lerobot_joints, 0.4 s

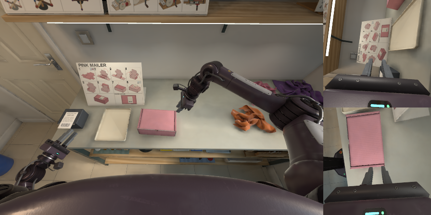R joints 67 38 -73 87 -75 -5 48, 519 -98 1001, 3 34 -94, 100 -8 0, 24. L joints 26 79 -115 78 84 16 6, 376 473 978, 93 -34 -10, -12 -4 -99, 26. Torso joints 860. Base. Head 0 54. Camera 128 2 1561, 58 0 -82, 0 -100 0
{"right_j1.pos": 66.8, "right_j2.pos": 37.6, "right_j3.pos": -73.2, "right_j4.pos": 86.8, "right_j5.pos": -75.4, "right_j6.pos": -5.5, "right_j7.pos": 48.0, "right_grip.pos": 22, "left_j1.pos": 25.8, "left_j2.pos": 79.2, "left_j3.pos": -114.8, "left_j4.pos": 77.5, "left_j5.pos": 83.7, "left_j6.pos": 16.0, "left_j7.pos": 5.7, "left_grip.pos": 23, "t1.pos": 860.3, "forward.pos": 0.0, "left.pos": 0.0, "turn_left.pos": 0.0, "pan.pos": 0.0, "tilt.pos": 54.5}

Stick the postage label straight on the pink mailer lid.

{"right_j1.pos": 66.9, "right_j2.pos": 37.3, "right_j3.pos": -73.2, "right_j4.pos": 86.5, "right_j5.pos": -75.6, "right_j6.pos": -5.5, "right_j7.pos": 48.0, "right_grip.pos": 11, "left_j1.pos": -2.1, "left_j2.pos": 72.0, "left_j3.pos": -79.4, "left_j4.pos": 63.1, "left_j5.pos": 83.9, "left_j6.pos": 24.8, "left_j7.pos": 10.4, "left_grip.pos": 23, "t1.pos": 860.8, "forward.pos": 0.1, "left.pos": 0.0, "turn_left.pos": 0.0, "pan.pos": 0.0, "tilt.pos": 54.5}
